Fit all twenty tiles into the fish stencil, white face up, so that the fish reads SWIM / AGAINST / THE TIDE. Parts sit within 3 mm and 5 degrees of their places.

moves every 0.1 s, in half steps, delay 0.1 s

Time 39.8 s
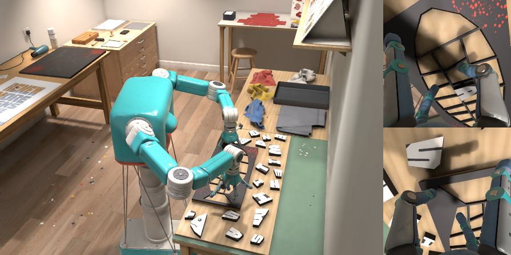C533 R535785560500600500481500598051t500467624i593500612m500532623r407500612e481728511 L537787642501600500600499507048t500531623i590500614m500469623r406500611e524736713

R562496555500572498500i503500497r497500497 L509498622500438500500
R562498555500574498500 L509498622500438502500
R564496555500574498500 L509496622500438502500i503500497
R562496555500572500500 L509496622502438502500i503500497
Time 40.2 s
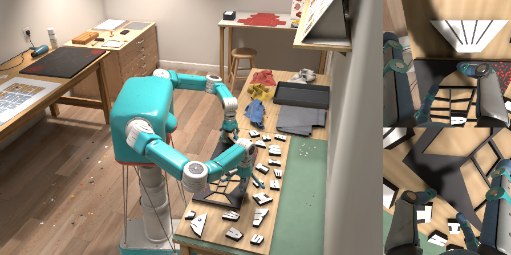C533 R551785574500600501542500591052t500467624i593500612m500532623r407500612e498731528 L540787672500600499583500556048t500531623i593500612m500469623r404500609e517738744

R562498553498570498500 L507498622502438500500i503500497
R556500548498566498500 L507504622500438500500
R545504543500556498500 L509508618500442500500i503500497
R532508530500540498500 L507512590500456500500
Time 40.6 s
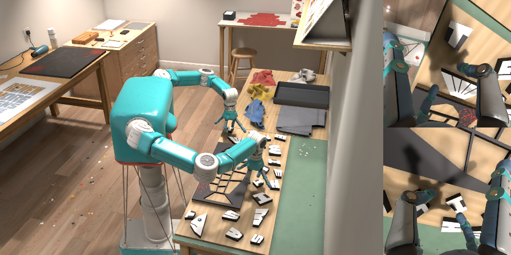C533 R564786585500600500581500559052t500467624i593500612m500532623r407500612e506733543 L542788698500600500548500588048t500531623i592500612m500469623r404500609e506736763

R519508517500522498500 L502514554500472500500
R508504505500510500500 L500508524
hold
L500498500500500500500
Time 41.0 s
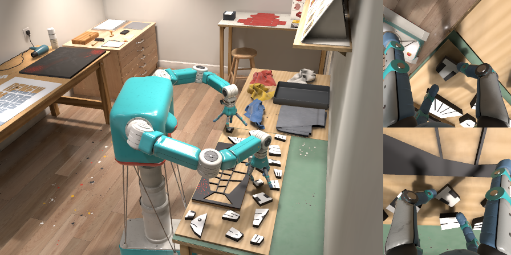C533 R568787588500600500589500546052t500467624i593500612m500532623r407500612e508734547 L543790709500600500532500595048t500531623i591500613m500470623r404500609e502736768

L498498498
L498500498
L498508498500502500500
L498518500
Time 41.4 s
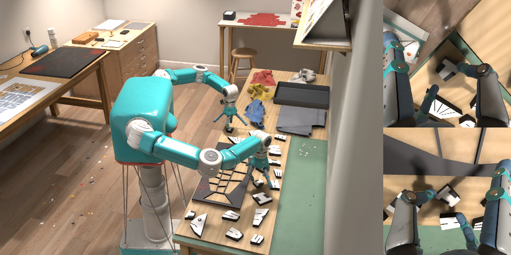C533 R568787588500600500589500546052t500467624i593500612m500532623r407500612e508734547 L543791708500600500532500595048t500531623i591500613m500470623r404500609e502736768

L498524500500502500500
L498524500t500495500i505500496m500505500
L498518500t500494500
L498510500t500494500m500505500
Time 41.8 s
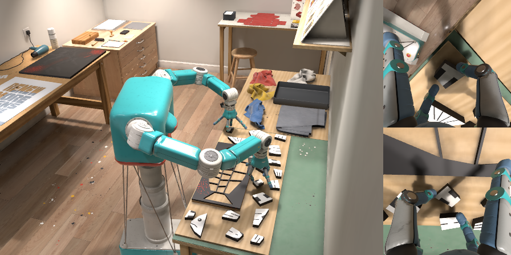C533 R568787588500600500589500546052t500467624i593500612m500532623r407500612e508734547 L543796708500600500533500594044t500528623i593500612m500471623r404500609e501738767

Lt500495500m500505500
Lt500496498i500500499m500506498r501500501
L500498500i498500502r504500503
Lt500495498i497500503m500507497r505500504
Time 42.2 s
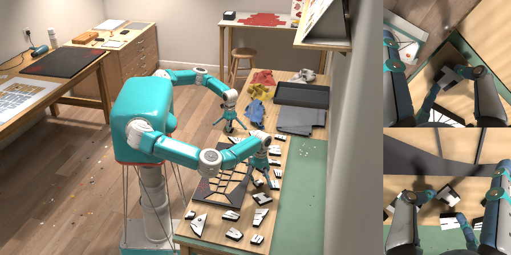C533 R568787588500600500589500546052t500467624i593500612m500532623r407500612e508734547 L543797708500600500533500594037t500525623i595500610m500474623r405500609e501739767

Li498500502m500507498r505500504
Li498500501
Li498500501r504500503
hold
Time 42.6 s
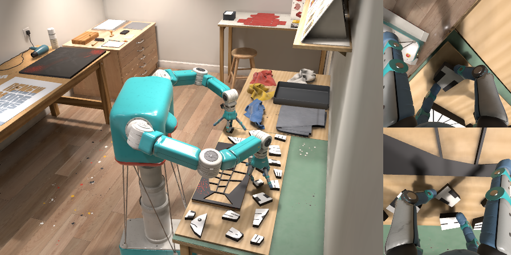C533 R568787588500600500589500546052t500467624i593500612m500532623r407500612e508734547 L543798708500600500533500594036t500524623i590500614m500475623r410500613e501739767

L498494500r503500503
L498474500
L498454496500502500500
L495446482500514500500r498500499
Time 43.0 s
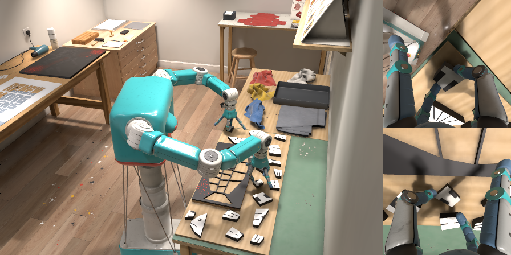C533 R568787588500600500589500546052t500467624i593500612m500532623r407500612e508734547 L543794708500600500533500594036t500524623i587500616m500475623r412500615e501738767

L489450465500528500500
L485466435500550500500
L481484411500570500500
L481494401500578500500
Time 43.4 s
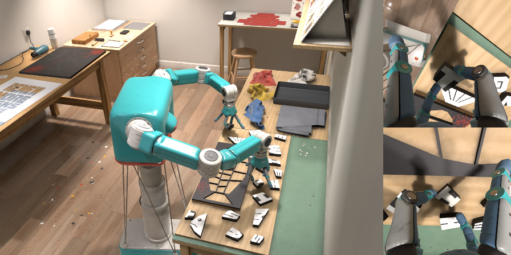C533 R568787588500600500589500546052t500467624i593500612m500532623r407500612e508734547 L540786695500600500565500576036t500524623i587500616m500475623r412500615e509736760

L479496401500578500500
L479496401500578500500
L479496401500578498500
L479498401500578498500
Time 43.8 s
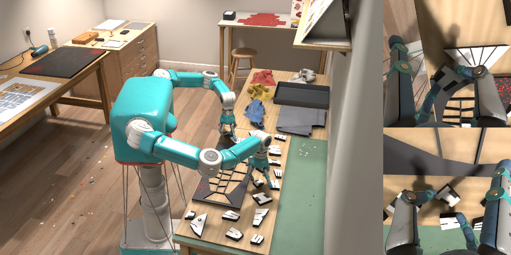C533 R568787588500600500589500546052t500467624i593500612m500532623r407500612e508734547 L536786674500600500596500528036t500524623i587500616m500475623r412500615e518737743

L477498401500578500500
L477500401500576500500
L479504405500574500500
L485510429500556500500
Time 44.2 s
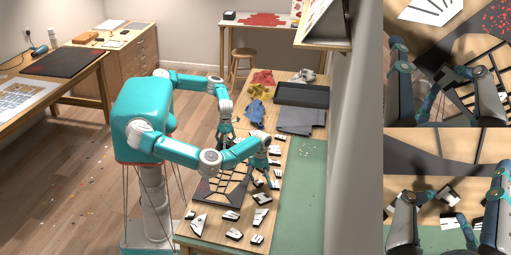C533 R568787588500600500589500546052t500467624i593500612m500532623r407500612e508734547 L532787653500600500596500471036t500524623i587500616m500475623r412500615e523736724

L489510457500536500500
L495506482498516498500
L498500496
L498498500500500500500
